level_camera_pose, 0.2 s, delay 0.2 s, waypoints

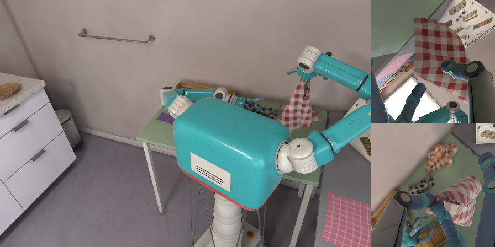R 475 658 1097, 29 72 63, -32 69 -65, 0, tips 0 -8 121, 75 0 122, 0 4 119, -75 0 122. L 297 914 1196, 86 33 -38, 41 1 91, 33, tips 0 23 124, 96 0 108, 0 -23 123, -91 0 113. Base. Camera 1095, -6 62 78, 100 9 0
R619664524529572563468569435000t500500500i500500500m500500500r500500500 L574728549586533462541501591033t500500500i500500500m500500500r500500500 B500500500

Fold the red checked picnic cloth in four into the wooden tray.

R619665524529578556451562439000t500527476i501500500m500467463 L574728549586534462540501592033t500500499m500499500r497500497
